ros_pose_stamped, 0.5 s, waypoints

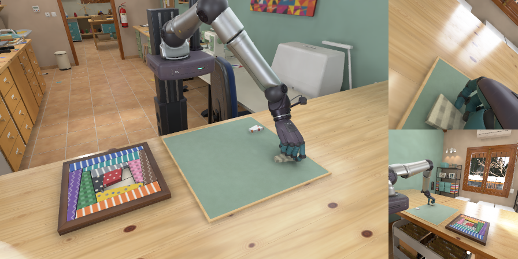R 655 203 14, 1 0 -100, 100 -9 1, 20, tips 17 22 107, 17 70 108, 6 44 68, -9 40 60, -21 39 54. Base. Camera 1135 -361 536, -79 33 -51, 40 92 -3
pose: {position: {x: 0.6548, y: 0.2028, z: 0.0136}, orientation: {x: 0.740, y: 0.673, z: 0.001, w: 0.004}}
gripper: {position: 0.0203}
thumb: {thumb_x: 0.0167, thumb_y: 0.0217, thumb_z: 0.1067}
index: {index_x: 0.0169, index_y: 0.0702, index_z: 0.1078}
middle: {middle_x: 0.0064, middle_y: 0.0438, middle_z: 0.0678}
ring: {ring_x: -0.0094, ring_y: 0.0397, ring_z: 0.0597}
little: {little_x: -0.0210, little_y: 0.0392, little_z: 0.0544}
base: {forward: 0.0000, left: 0.0000, turn_left: 0.000}

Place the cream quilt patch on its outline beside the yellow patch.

pose: {position: {x: 0.6461, y: 0.1609, z: 0.0522}, orientation: {x: 0.737, y: 0.676, z: 0.002, w: 0.000}}
gripper: {position: 0.0054}
thumb: {thumb_x: 0.0169, thumb_y: 0.0258, thumb_z: 0.1057}
index: {index_x: 0.0179, index_y: 0.0642, index_z: 0.1056}
middle: {middle_x: 0.0064, middle_y: 0.0438, middle_z: 0.0633}
ring: {ring_x: -0.0095, ring_y: 0.0409, ring_z: 0.0566}
little: {little_x: -0.0211, little_y: 0.0406, little_z: 0.0513}
base: {forward: -0.0001, left: -0.0001, turn_left: 0.000}
